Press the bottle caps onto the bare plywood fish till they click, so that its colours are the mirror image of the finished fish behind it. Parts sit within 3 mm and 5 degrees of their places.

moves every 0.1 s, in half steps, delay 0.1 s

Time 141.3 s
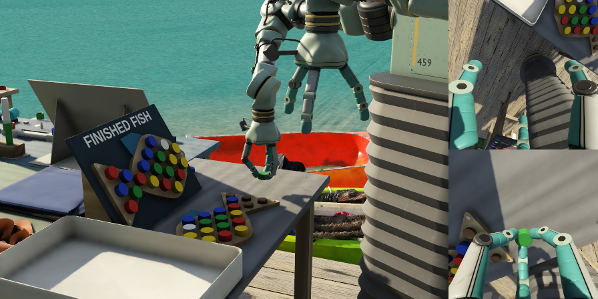C517 R520636631500600500600500508023t500483646i516511646m481510645e535535685 L538565511500600500442500581142t500582647i571459647m429459647e590513464

R459498366e404542402
R459500370
R465504387
R472506411
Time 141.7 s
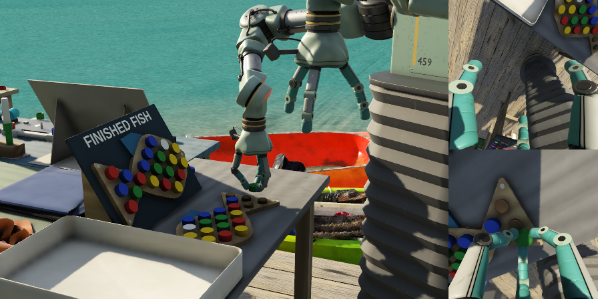C517 R513637608500600500600500508023t500483646i516511646m481510645e519542669 L539565511500600500442500581142t500582647i571459647m429459647e590513464

R484506447
R495500474
Rm529486482
hold
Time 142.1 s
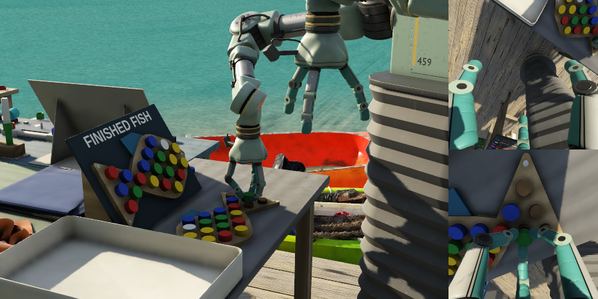C517 R510638601500600500600500508023t500483646i516511646m481510645e516544663 L539565511500600500442500581142t500582647i571459647m429459647e590513464

hold
hold
hold
R502498500
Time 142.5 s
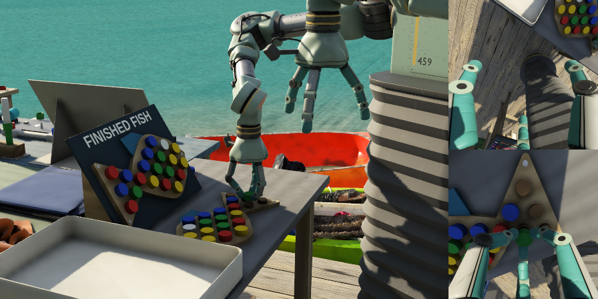C517 R510638602500600500600500508023t500483646i517510646m481511645e516544663 L539565511500600500442500581142t500582647i571459647m429459647e590513464

R502498502
R502498502
hold
hold
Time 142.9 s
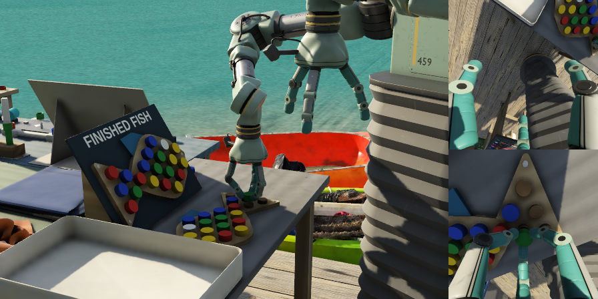C517 R510638602500600500600500508023t500483646i517510646m481511645e516544663 L539565511500600500442500581142t500582647i571459647m429459647e590513464

hold
R500508500
R498520500
R500532502
R502536502
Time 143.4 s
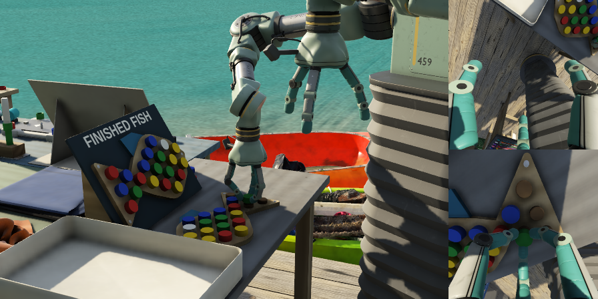C517 R510641602500600500600500508023t500483646i517510646m481511645e516545662 L539565511500600500442500581142t500582647i571459647m429459647e590513464

R502538500
R502536500i474482481
R504534500i472483481m527484482
R502530502
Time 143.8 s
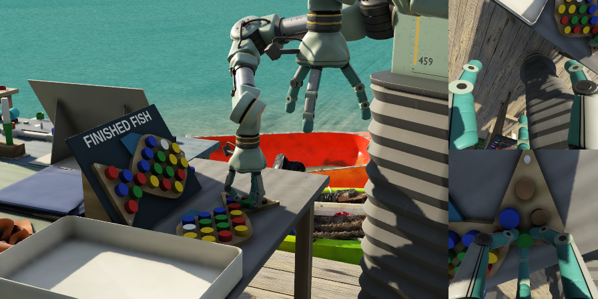C517 R510644602499600500600501508023t500484645i518511645m482512644e515547661 L540565511500600500442500581142t500582647i571459647m429459647e590513464

hold
hold
hold
R504510502t500516492i478487488m520487489
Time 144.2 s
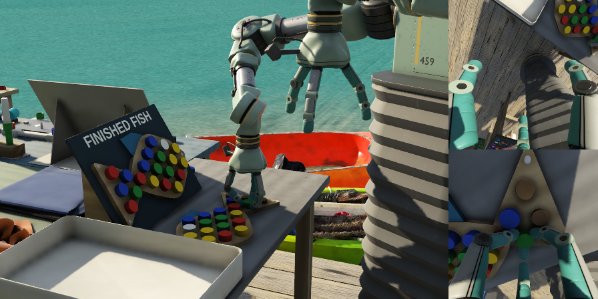C517 R510644602499600500600501508023t500484644i518511644m482512644e515547661 L539565511500600500442500581142t500582647i571459647m429459647e590513464

R504496502t500505498i492495497m507495497
R504492502t500499500i500500501m500500501
R502492502t500498500i501501500m499501500
R504490502t500497500i502501500m498501500
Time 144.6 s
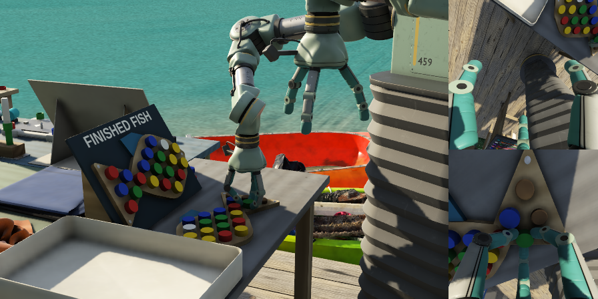C517 R509643602500600500600500508027t500482645i519512646m480513645e516547661 L538565511500600500442500581142t500582647i571459647m429459647e590513464

R504486500t500496500i503501500m498502500
R504468500t500491501i506503501m494503501
R503452506t500492501i505502501m494503501
R494456535t500493501m496501501
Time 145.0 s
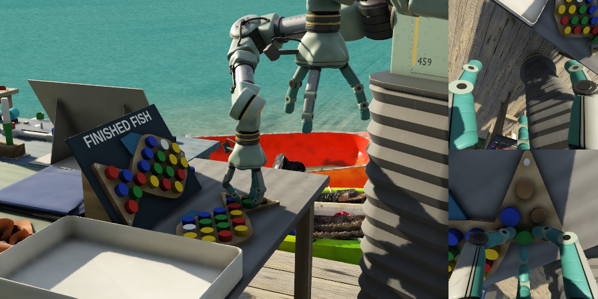C517 R510639602500600500600500508040t500473646i524515646m475516646e516545663 L539565511500600500442500581142t500582647i571459647m429459647e590513464

R486470570i502501501
R478488605498500500500
R474496624
R469500634496500502500i501500500
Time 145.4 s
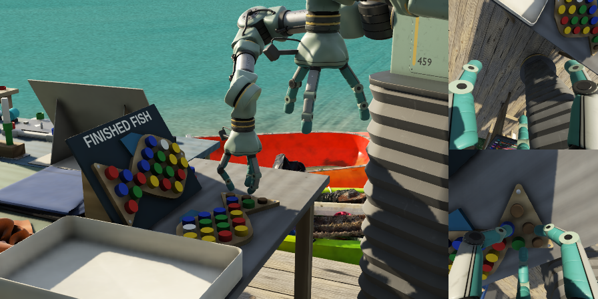C517 R506636617500600499600500508044t500470646i526515647m474516646e524539675 L539565511500600500442500581142t500582647i571459647m429459647e590513464

R465502633
R458502630498500502500
R450504624498500502500
R437504620498500502500
